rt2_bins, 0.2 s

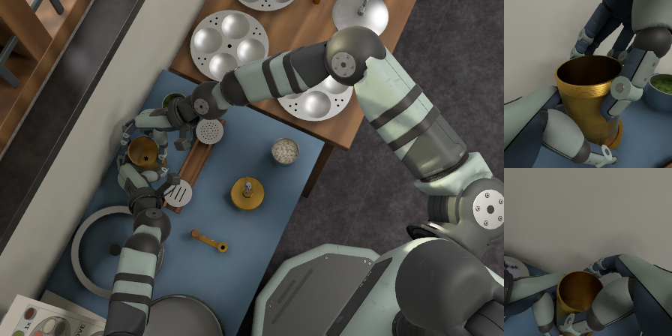R 609 -5 88, -10 60 -79, 99 17 0, 64, tips 12 1 105, 20 78 106, 6 77 105, -9 34 55. L 608 -2 16, 13 -66 -74, -98 -20 1, 64, tips 13 0 105, 20 -77 106, 6 -77 105, -9 -36 46. Base. Camera 252 124 1272, 13 -19 -97, -80 -61 1

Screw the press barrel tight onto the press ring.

0 129 128 128 128 128 191 54 128 127 128 128 130 128 128 130 128 128 128 128 128 128 128 128 128 128 100 128 128 128 128 128 128 128 128 128 128 128 128 128 128 128
